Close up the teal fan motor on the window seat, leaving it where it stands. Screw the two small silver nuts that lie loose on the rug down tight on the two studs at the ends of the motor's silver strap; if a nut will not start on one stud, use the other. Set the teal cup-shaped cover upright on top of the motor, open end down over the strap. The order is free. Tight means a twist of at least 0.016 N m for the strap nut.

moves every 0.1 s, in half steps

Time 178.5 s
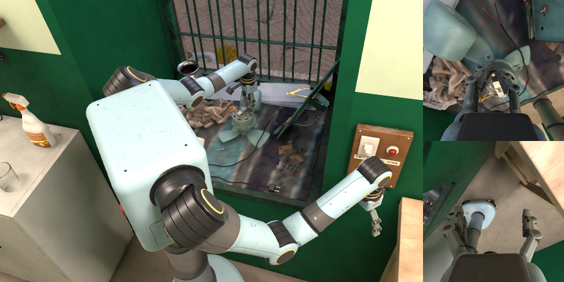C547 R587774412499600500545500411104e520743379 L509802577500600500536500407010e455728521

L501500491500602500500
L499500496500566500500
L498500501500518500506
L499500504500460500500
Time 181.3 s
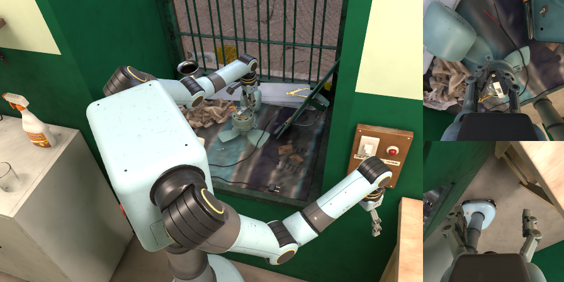C547 R587774412499600500545500411104e520743379 L510802577500600500536500407010e455728521

L501500489501600502500
L498500492500564500500
L497500499500518500506
L497500503500460500500
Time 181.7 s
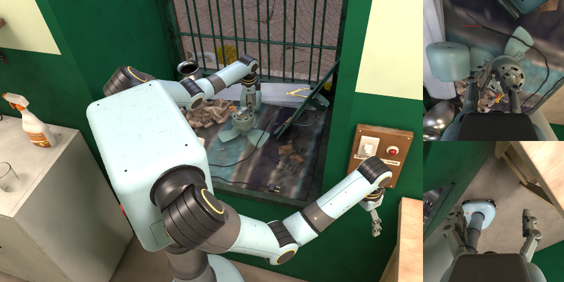C547 R587774412499600500545500411104e520743379 L510802576500600500489500401010e455729521

L499500504500416500500
L499498509500394500500
L496498508499398498500
L495498506499434498500
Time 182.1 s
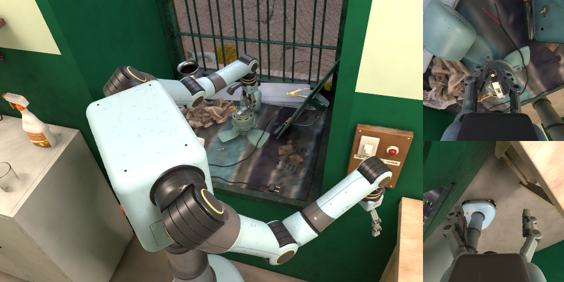C547 R587774412499600500545500411104e520743379 L510802577500600500546500411016e455728521

L499498503500474500493
hold
L501500497500508500500
L501500496500546500500
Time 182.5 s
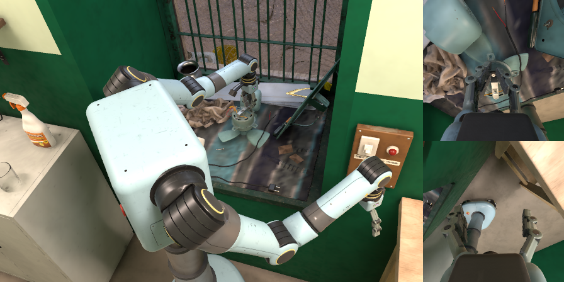C547 R587774412499600500545500411104e520743379 L510802578500600500561500421010e456728521

L502498493500584500500
L501498491500604500500
L501498489500602500500
L500498494500566500500
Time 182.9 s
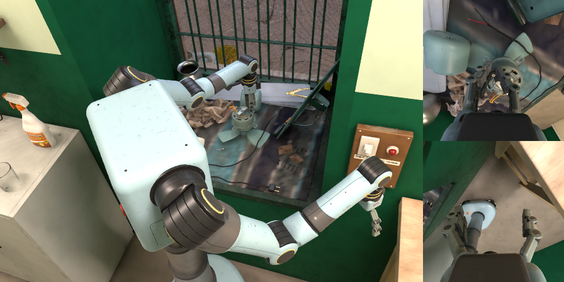C547 R587774412499600500545500411104e520743379 L510802576500600500499500400010e455729521

L499498498500518500506
L499498503500460500500
L497498505500416500500
L496500508500394500500
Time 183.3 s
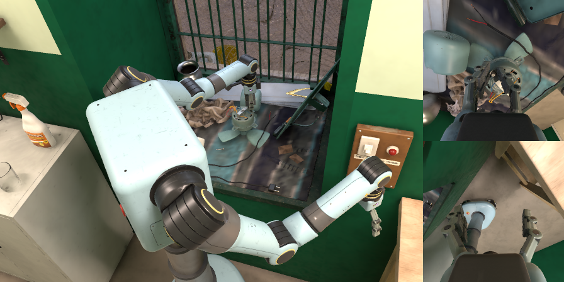C547 R587774412499600500545500411104e520743379 L510802577500600500518500402016e455729521

L496500508500398500500
L497498505500434500500
L499498503500474500493
hold
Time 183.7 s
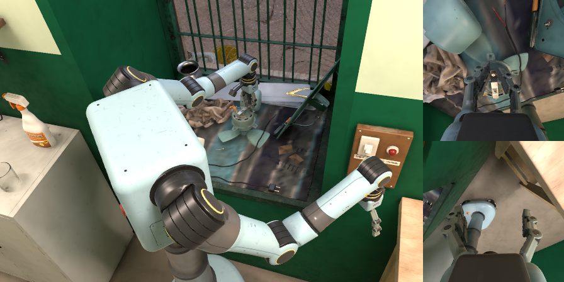C547 R587774412499600500545500411104e520743379 L509802578500600500562500422016e456728521

L500500500500508500500
L503500495500546500500
L504500492500584500500
L503500491500604500497
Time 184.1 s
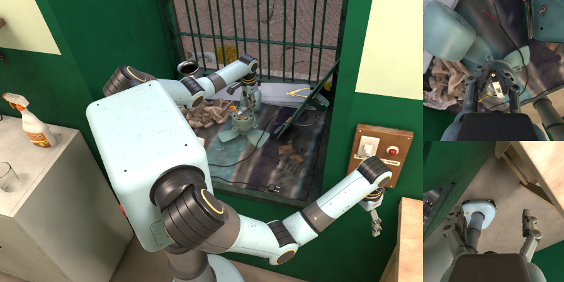C547 R587774412499600500545500411104e520743379 L510802577500600500536500407011e456728521

L501498491500602500500
L500498494500566500500
L499498498500518500505
L499498503500460500500
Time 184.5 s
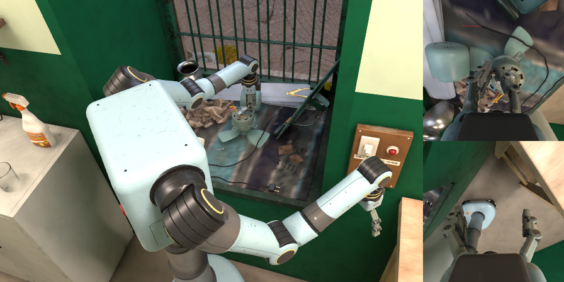C547 R587774412499600500545500411104e520743379 L510802576500600500490500401011e455729520

L498500507500416500500
L499500509500396500500
L496498508499398498500
L497498505499434498500
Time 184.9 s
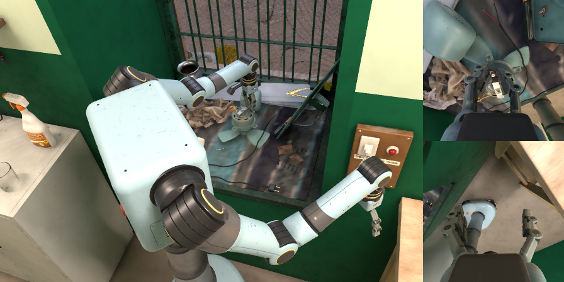C547 R587774412499600500545500411104e520743379 L510802577500600500553500415016e456728521

L498500501500474500500
L500500500
hold
hold
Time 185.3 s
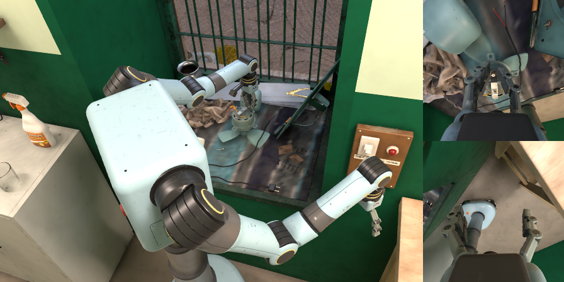C547 R587774412499600500545500411104e520743379 L510802578500600500562500422016e456728521

hold
L500498500500508500500
L502498499500514500493
L502498499500512500500
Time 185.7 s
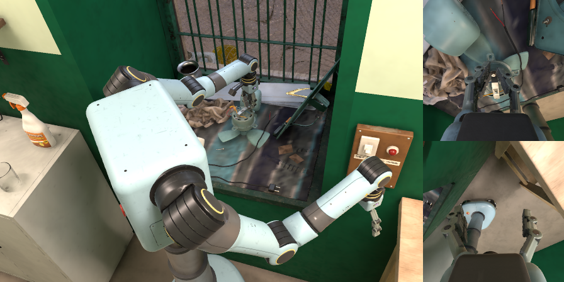C547 R587774412499600500545500411104e520743379 L510802578500600500557500418010e456727521

L499500498500512500500
L501500496500546500500
L502500493500584500500
L501500491502604499500
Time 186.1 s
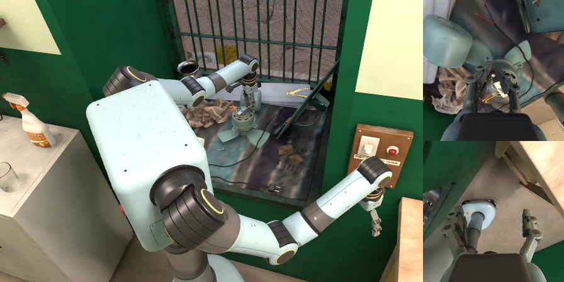C547 R587774412499600500545500411104e520743379 L510802577500600500520500402010e456728521

L500500492502600499500
L498500494500566500500
L499500498500518500506
L499500503500460500500
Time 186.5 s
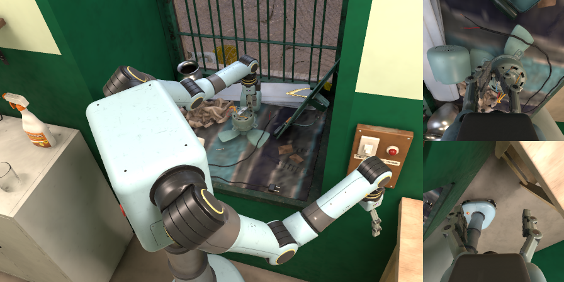C547 R587774412499600500545500411104e520743379 L510802576500600500486500401015e455729520

L500498506500416500500
L499498509498396501500
L496498508498398501500
L497500505500434500500
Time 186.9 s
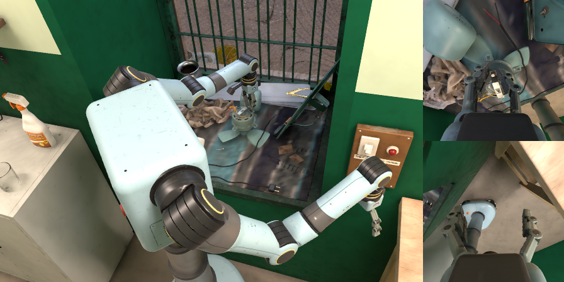C547 R587774412499600500545500411104e520743379 L510802578500600500552500415016e456727521

L499498503502474499493
hold
L499500498500508500500
L503500495500544500500
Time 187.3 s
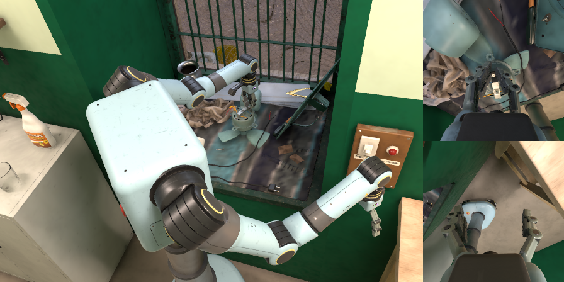C547 R587774412499600500545500411104e520743379 L510802578500600500552500415010e456728521

L502500493500584500500
L501500491500606500500
L500500492500602500500
L498500494500566500500
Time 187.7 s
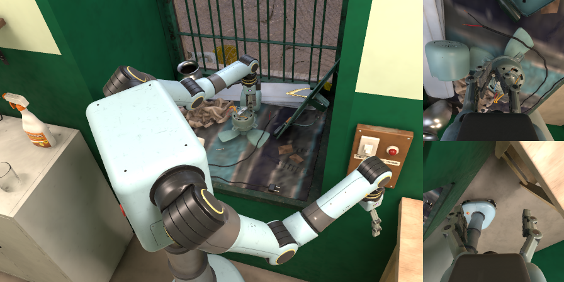C547 R587774412499600500545500411104e520743379 L510802576500600500486500401010e455729521

L499500498500518500506
L499500503500460500500
L500498506500416500500
L499498509500394500500
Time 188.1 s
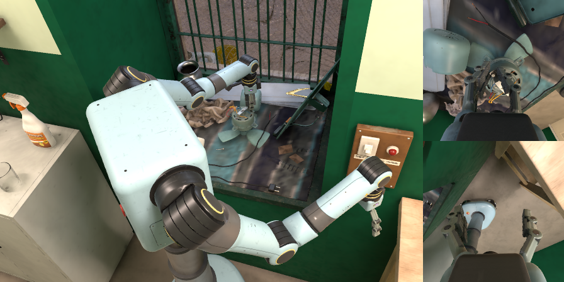C547 R587774412499600500545500411104e520743379 L510802577500600500520500402016e456728521

L496498508499398498500
L497498505499434498500
L499498503500474500493
hold
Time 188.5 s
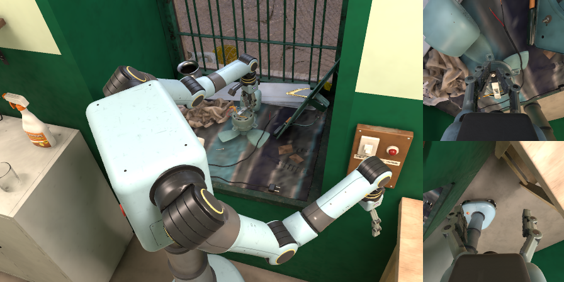C547 R587774412499600500545500411104e520743379 L510802578500600500557500418010e456728521

L501500497500508500500
L501500496500546500500
L502500493500584500500
L501500491500604500500
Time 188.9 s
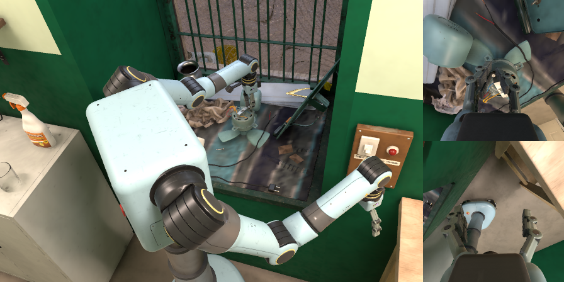C547 R587774412499600500545500411104e520743379 L510802577500600500520500402010e456728521

L499500490500602500500
L498498494502566499500
L497498499500518500506
L499500503500460500500
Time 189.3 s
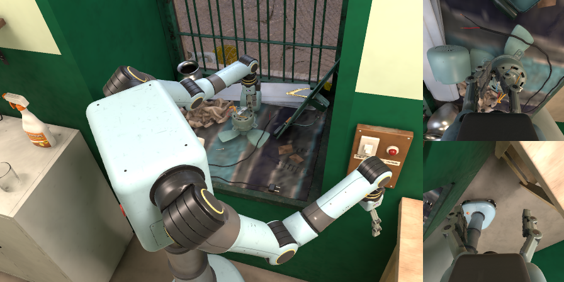C547 R587774412499600500545500411104e520743379 L510802576500600500486500401012e455729520

L500500506500416500500
L498498507500394500500
L498498507498398501500
L497500505498434501500
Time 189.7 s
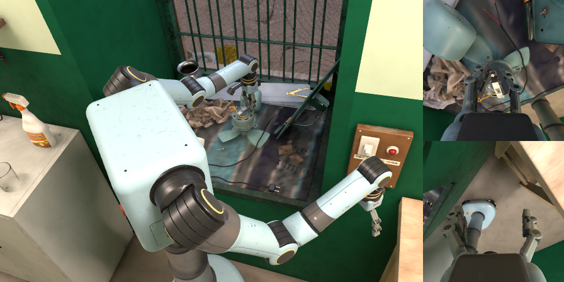C547 R587774412499600500545500411104e520743379 L510802577500600500553500415016e456728521

L499498503500474500493
hold
L499500498500508500500
L501500496500546500500
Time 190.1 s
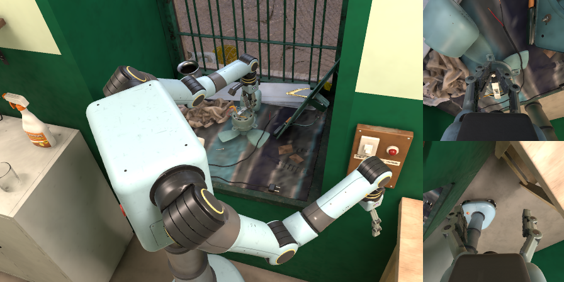C547 R587774412499600500545500411104e520743379 L510802578500600500552500415010e456727521

L502500493500584500500
L499500490500604500500
L499500490500602500500
L498500492500568500497
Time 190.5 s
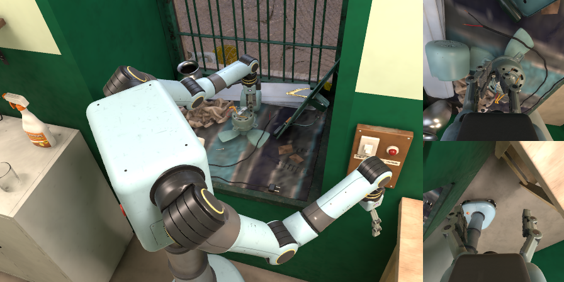C547 R587774412499600500545500411104e520743379 L510802576500600500486500401009e456729521

L499500496500520500507
L498500501500460500500
L497498505500416500500
L499498509500394500500
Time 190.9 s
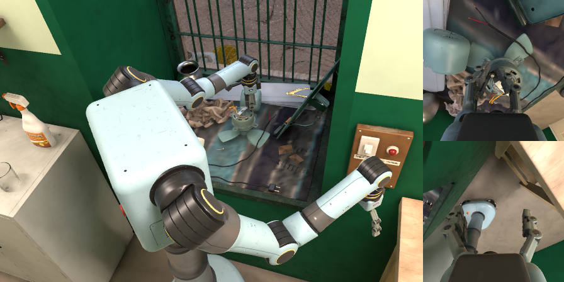C547 R587774412499600500545500411104e520743379 L510802577500600500520500402016e456729521

L499498509500398500500
L497498505499434498500
L498498501499474498493
hold
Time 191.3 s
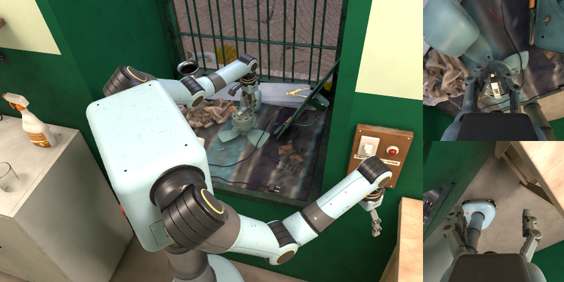C547 R587774412499600500545500411104e520743379 L510802578500600500557500418012e456728521

L500498500500508500500
L501498497501546502500
L502498493501584502500
L503498491500604500500
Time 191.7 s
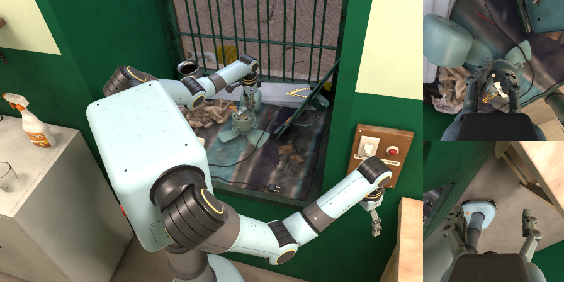C547 R587774412499600500545500411104e520743379 L510802577500600500520500402010e456728521

L501498491500602500500
L498498494500566500500
L499498498500518500506
L499498504500460500500
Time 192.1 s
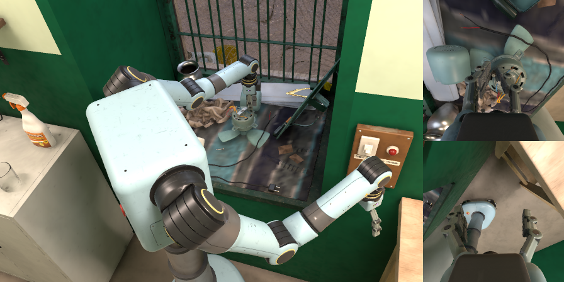C547 R587774412499600500545500411104e520743379 L510802576500600500486500401016e455729520

L500500506500416500500
L498500507500394500500
L496498508499398498500
L495498506499434498500
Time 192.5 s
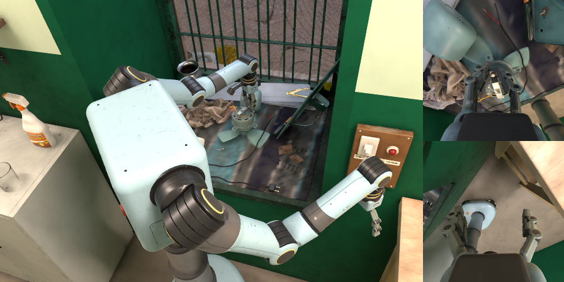C547 R587774412499600500545500411104e520743379 L510802577500600500547500412016e456728521

hold
hold
L502498499
hold
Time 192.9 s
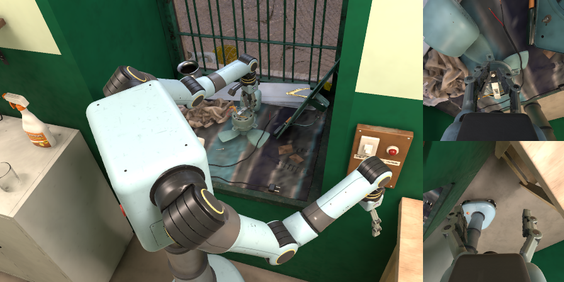C547 R587774412499600500545500411104e520743379 L510802578500600500556500417016e456728521

hold
L500500500500500500493
L500500500500508500500
L501500497501544502500
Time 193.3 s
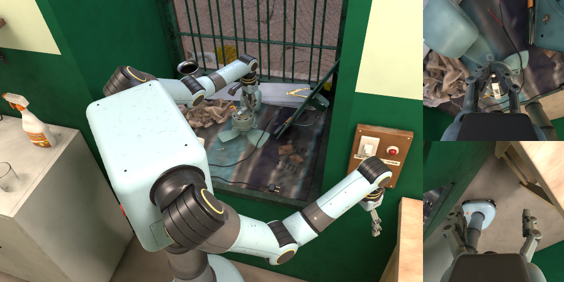C547 R587774412499600500545500411104e520743379 L510802578500600500555499416010e456727522

L502498493503582501500
L501498489502604499500
L497500490500602500500
L496500493501566502500
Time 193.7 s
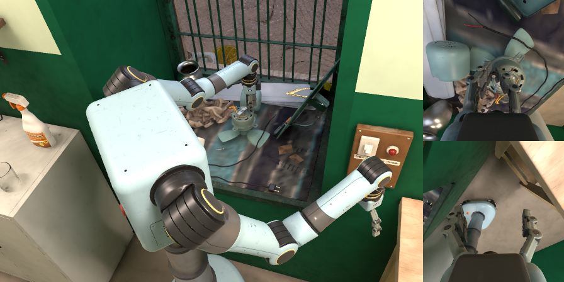C547 R587774412499600500545500411104e520743379 L510802576500600500486500401008e455729521

L497500497500518500508
L501500502498460501500
L500498506498416501500
L500498508500394500500
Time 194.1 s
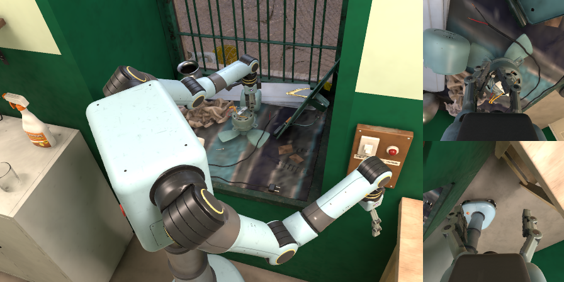C547 R587774412499600500545500411104e520743379 L510802577500600500520500402016e456728521

L496498508500398500500
L497498505499434498500
L499498503499474498492
L498500501
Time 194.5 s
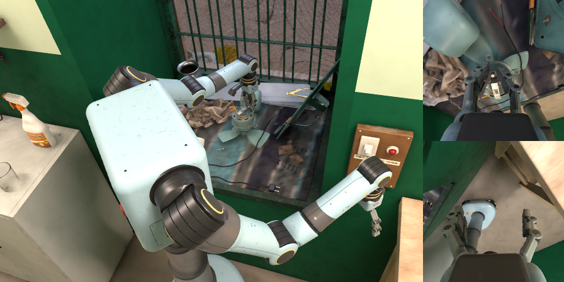C547 R587774412499600500545500411104e520743379 L510802578500600500557500418014e456727521

L499498498500508500500
L501500496500546500500
L501500491503584501500
L501500489503604501500
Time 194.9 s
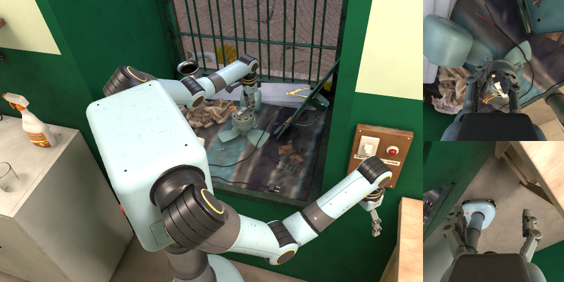C547 R587774412499600500545500411104e520743379 L510802577500600500529500404009e456728521

L499500490500602500500
L498500494500566500500
L497500499500518500506
L499498503500460500500
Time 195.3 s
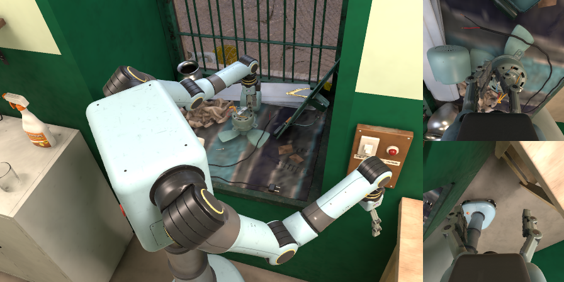C547 R587774412499600500545500411104e520743379 L510802576500600500486500401013e455729520

L500498506498416501500
L500498508498394501500
L498500507500398500500
L497498505500434500500
